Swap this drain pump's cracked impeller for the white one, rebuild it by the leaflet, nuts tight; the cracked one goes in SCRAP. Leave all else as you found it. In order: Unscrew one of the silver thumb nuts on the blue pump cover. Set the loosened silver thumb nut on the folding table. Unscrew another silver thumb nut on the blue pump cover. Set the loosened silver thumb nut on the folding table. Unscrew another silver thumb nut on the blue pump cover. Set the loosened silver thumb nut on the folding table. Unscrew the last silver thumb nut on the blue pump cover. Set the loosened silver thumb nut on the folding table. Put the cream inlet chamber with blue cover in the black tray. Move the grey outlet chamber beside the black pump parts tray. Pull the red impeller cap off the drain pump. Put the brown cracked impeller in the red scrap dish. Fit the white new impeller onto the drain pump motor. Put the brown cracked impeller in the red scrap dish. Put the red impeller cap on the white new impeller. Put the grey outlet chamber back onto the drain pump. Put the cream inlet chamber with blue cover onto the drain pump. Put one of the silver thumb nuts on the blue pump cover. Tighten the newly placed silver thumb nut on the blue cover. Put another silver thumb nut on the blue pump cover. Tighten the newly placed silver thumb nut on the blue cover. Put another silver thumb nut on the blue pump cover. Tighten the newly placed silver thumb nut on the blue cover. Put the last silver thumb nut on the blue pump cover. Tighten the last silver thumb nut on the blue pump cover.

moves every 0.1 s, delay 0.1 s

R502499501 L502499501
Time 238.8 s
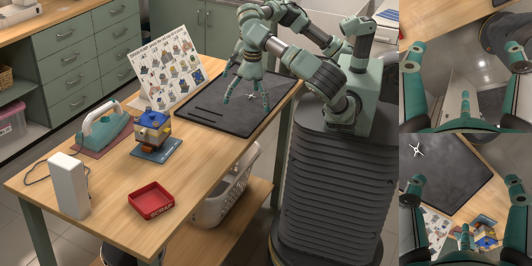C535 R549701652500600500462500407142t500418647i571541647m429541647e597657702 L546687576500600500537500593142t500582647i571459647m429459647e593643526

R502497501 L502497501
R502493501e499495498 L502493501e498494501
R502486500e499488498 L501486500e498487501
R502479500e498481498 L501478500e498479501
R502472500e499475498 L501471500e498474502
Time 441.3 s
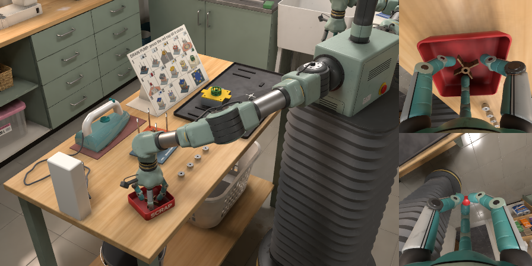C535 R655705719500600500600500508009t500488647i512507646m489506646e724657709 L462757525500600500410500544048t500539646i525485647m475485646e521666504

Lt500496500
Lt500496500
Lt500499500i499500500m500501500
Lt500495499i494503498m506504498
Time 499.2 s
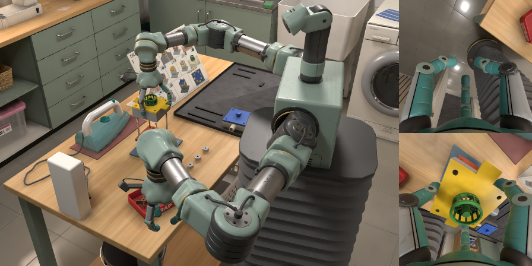C535 R458711605500600500544500590108t500444647i558532647m445531647e522653636 L479705453500600500452500587037t500527646i523487646m477487646e519655396

R502500501500500501500
R502499500
hold
hold
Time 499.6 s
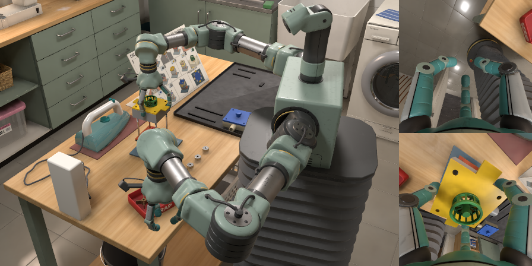C535 R458712605500600500544501590108t500444647i558532647m445531647e522654637 L479705453500600500452500587037t500527646i523487646m477487646e519655396

hold
hold
R502498502
R503499502
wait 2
R502498501
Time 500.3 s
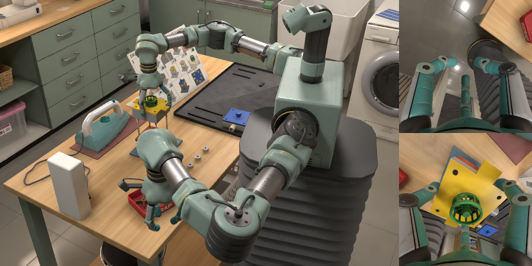C535 R458712606499600500544501590108t500444647i558532647m445531647e522654637 L479705453500600500452500587037t500527646i523487646m477487646e519655396

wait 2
R501499500t500528496i449479492m550478489
R501501500
R501503499
R501504500
R501504500
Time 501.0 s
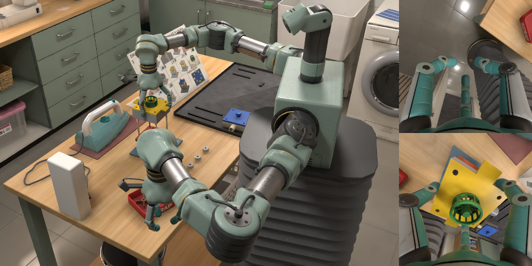C535 R458712606499600500544501590108t500444647i558533647m445531647e522655637 L479705453500600500452500587037t500527646i523487646m477487646e519655396

R502505500
R502505500
R502505500
R502505501
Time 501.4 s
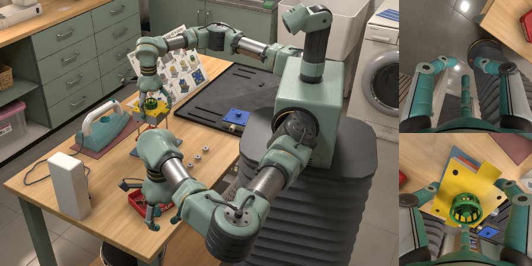C535 R458714605499600500544501590108t500444647i558533647m445531647e522656637 L479705453500600500452500587037t500527646i523487646m477487646e519655396

R502505501
R502505501
R502505501
R502505501
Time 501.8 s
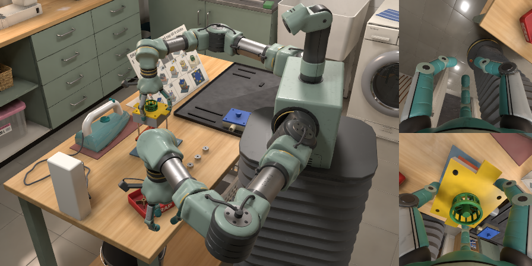C535 R458717606499600500544500590108t500444647i558533647m445531647e522657637 L479705453500600500452500587037t500527646i523487646m477487646e519655396

hold
hold
Rt500527496i448479491
R501498500
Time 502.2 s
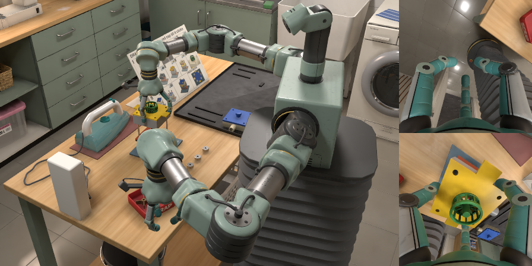C535 R458718606499600500544501590108t500444647i558533647m445531647e522658637 L479705453500600500452500587037t500527646i523487646m477487646e519655396

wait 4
R502499500
R502501500
R502503500t500526497m551478489
R502505501
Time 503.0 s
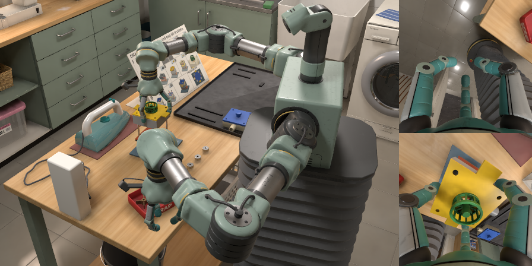C535 R458719605499600500544500590108t500444647i558533647m445531647e522658637 L479705453500600500452500587037t500527646i523487646m477487646e519655396

R502506501
R502506501
R502506501
R501505501
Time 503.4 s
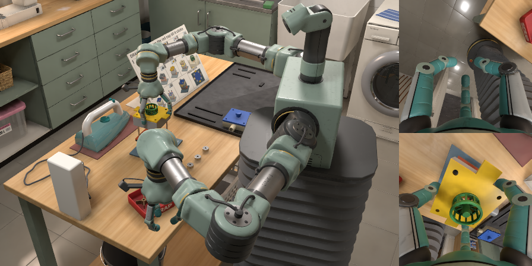C535 R458721606500600500544500590108t500444647i558533647m445531647e522660637 L479705453500600500452500587037t500527646i523487646m477487646e519655396

R501505500
R501505500
R502505500
R502505500i447479491m551479489
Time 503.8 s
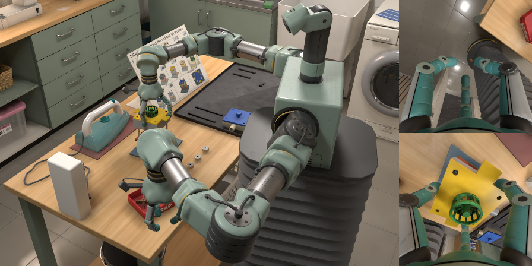C535 R458723606499600500544501590108t500444647i558533647m445531647e522661637 L479705453500600500452500587037t500527646i523487646m477487646e519655396

R502504500
R502503501
hold
hold
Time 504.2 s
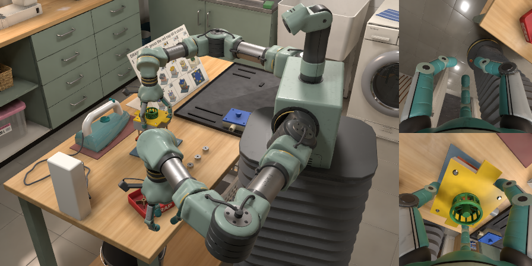C535 R458725605499600500544500590108t500444647i558533647m445531647e522662637 L479705453500600500452500587037t500527646i523487646m477487646e519655396

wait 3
R502498500
R502499500
R502501500
R502503500
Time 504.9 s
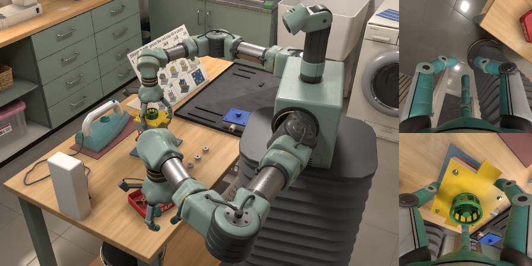C535 R458725605499600500544501590108t500444647i558533647m445531647e522663637 L479705453500600500452500587037t500527646i523487646m477487646e519655396

R501504500
R501504500t500525497i447480491m551480489
R501504501
R502504501
